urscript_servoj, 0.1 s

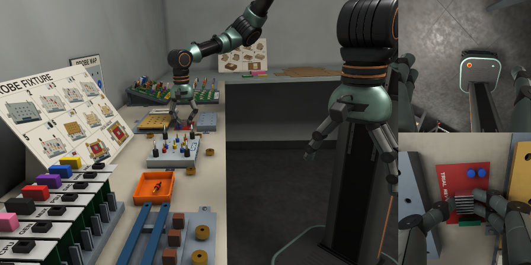R joints -7 40 84 41 -79 38, 377 -486 24, 0 0 -100, 74 -67 0, 19, tips 0 -18 145, 12 18 147, -12 18 146. L joints 13 -9 93 -9 -106 89, 485 183 114, 0 0 -100, 0 -100 0, 126, tips 0 75 145, 12 -74 147, -12 -74 147. Torso joints 880. Base. Camera 941 367 348, -56 -75 -35, -79 61 -5
servoj([-0.1175, 0.7025, 1.4671, 0.7138, -1.3724, 0.6716]) # right
rq_move(217) # right
set_thumb([0.000, -0.018, 0.145]) # right
set_index([0.012, 0.018, 0.147]) # right
set_middle([-0.012, 0.018, 0.146]) # right
servoj([0.2314, -0.1633, 1.6259, -0.1653, -1.8568, 1.5615]) # left
rq_move(0) # left
set_thumb([0.000, 0.075, 0.145]) # left
set_index([0.012, -0.074, 0.147]) # left
set_middle([-0.012, -0.074, 0.147]) # left
set_torso([0.880])
set_base([0.000, 0.000, 0.0000])

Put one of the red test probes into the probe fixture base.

servoj([-0.1184, 0.7011, 1.4629, 0.7116, -1.3688, 0.6690]) # right
rq_move(247) # right
set_thumb([0.000, -0.003, 0.139]) # right
set_index([0.012, 0.005, 0.142]) # right
set_middle([-0.012, 0.006, 0.142]) # right
servoj([0.2298, -0.1655, 1.6285, -0.1676, -1.8573, 1.5608]) # left
set_base([0.000, 0.000, 0.0002])
